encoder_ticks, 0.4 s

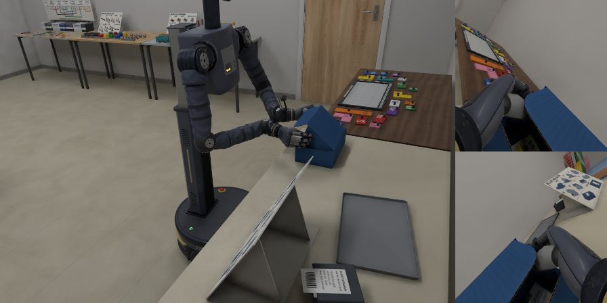R joints 7 13 -55 97 -77 -80 166, 515 -88 870, 97 20 -14, 22 -96 18, 0, tips 17 39 124, 23 53 126, 4 50 125, -12 47 121, -27 48 110. L joints 12 28 -61 103 -67 -79 172, 525 146 871, 95 -28 -14, -30 -93 -19, 0, tips 16 -41 124, 22 -55 126, 4 -52 125, -12 -49 120, -27 -49 108. Torso joints 699. Base. Camera 803 -1411 1543, -40 78 -48, 90 43 -6
2131,2196,1417,3156,1177,1135,3936,0,17,39,124,23,53,126,4,50,125,-12,47,121,-27,48,110,2190,2370,1358,3223,1289,1146,4004,0,16,-41,124,22,-55,126,4,-52,125,-12,-49,120,-27,-49,108,699,0,0,2048

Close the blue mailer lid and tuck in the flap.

2120,2195,1423,3182,1219,1144,3884,0,16,44,122,22,49,125,4,49,125,-11,47,121,-27,49,110,2180,2374,1365,3253,1338,1148,3955,0,15,-45,121,21,-50,124,4,-52,124,-12,-49,121,-27,-49,108,699,0,0,2048
